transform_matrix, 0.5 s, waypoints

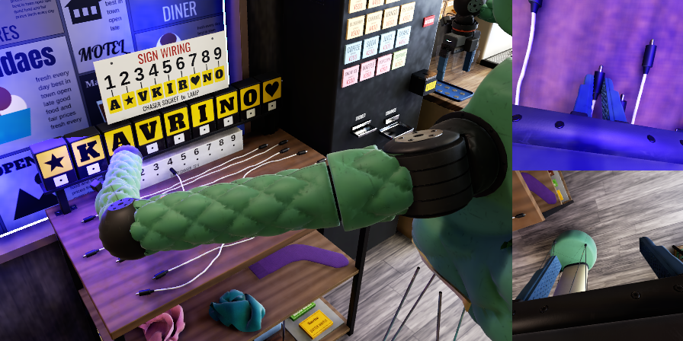R 507 -401 366, 0 0 -100, 0 -100 0, 110. L 838 639 15, -3 42 -91, 100 5 0, 13. Base. Camera -305 800 928, 71 -42 -57, -53 -85 -2
right matrix: 1.000 -0.001 -0.002 0.507 -0.001 -1.000 -0.001 -0.401 -0.002 0.001 -1.000 0.366; gripper: 0.110
left matrix: -0.044 0.999 -0.025 0.838 0.906 0.051 0.420 0.639 0.421 -0.005 -0.907 0.015; gripper: 0.013
base: 0.000 0.000 0.000

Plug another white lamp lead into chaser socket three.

right matrix: 1.000 -0.001 -0.003 0.507 -0.001 -1.000 -0.001 -0.401 -0.003 0.001 -1.000 0.366
left matrix: -0.027 0.999 -0.019 0.837 0.907 0.033 0.420 0.638 0.421 -0.006 -0.907 0.038; gripper: 0.000
